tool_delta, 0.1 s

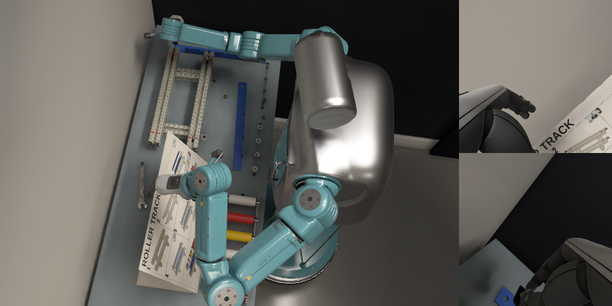R -137 1491 1156, 1 100 5, 13 -5 99, 0, tips 15 37 124, 16 56 126, 7 45 64. L -97 1223 439, 0 100 0, 99 0 -14, 96, tips 15 12 123, 21 -106 124, 4 -106 125. Base. Camera 2365, 4 91 42, 100 -4 0

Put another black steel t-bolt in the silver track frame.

R499493500497500502500t500505499i500494498m500499502 L500500500 B500500500
